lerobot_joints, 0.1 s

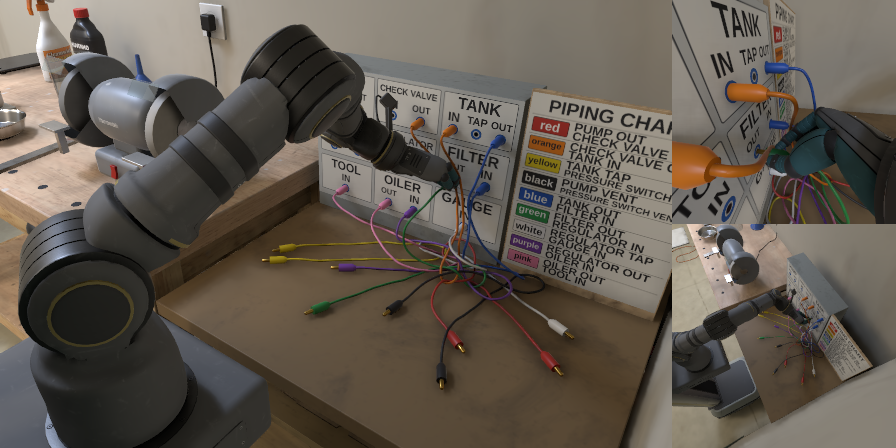R joints 28 53 48 88 74 -71 -4, 646 -78 148, 72 -11 -68, -15 -99 0, 3, tips 14 29 104, 14 50 105, 6 38 52. Torso joints 544. Base. Camera -118 -407 550, 69 51 -51, 59 -81 -1
{"j1.pos": 27.9, "j2.pos": 52.9, "j3.pos": 48.1, "j4.pos": 88.0, "j5.pos": 74.2, "j6.pos": -71.0, "j7.pos": -4.2, "grip.pos": 3, "thumb_x.pos": 14.1, "thumb_y.pos": 28.8, "thumb_z.pos": 104.5, "index_x.pos": 13.7, "index_y.pos": 50.1, "index_z.pos": 105.1, "middle_x.pos": 5.6, "middle_y.pos": 37.9, "middle_z.pos": 52.3, "t1.pos": 543.8, "forward.pos": 0.0, "left.pos": 0.0, "turn_left.pos": 0.0}

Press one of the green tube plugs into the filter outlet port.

{"j1.pos": 27.4, "j2.pos": 53.5, "j3.pos": 48.0, "j4.pos": 86.6, "j5.pos": 74.2, "j6.pos": -70.9, "j7.pos": -4.9, "grip.pos": 0, "thumb_x.pos": 14.3, "thumb_y.pos": 38.7, "thumb_z.pos": 101.0, "index_x.pos": 15.1, "index_y.pos": 40.2, "index_z.pos": 101.9, "middle_x.pos": 5.6, "middle_y.pos": 38.0, "middle_z.pos": 52.3, "t1.pos": 543.8, "forward.pos": 0.0, "left.pos": 0.0, "turn_left.pos": 0.0}
